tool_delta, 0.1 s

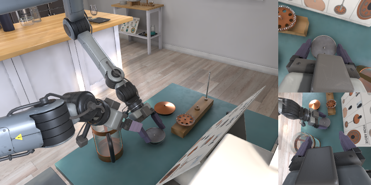R -68 422 507, 43 71 57, 80 0 -60, 94. L 32 603 640, 54 71 -45, -65 0 -76, 88. Base. Camera 636, -3 53 85, 100 6 0

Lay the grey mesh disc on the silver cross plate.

R500500500 L494500505500500500490 B500500500
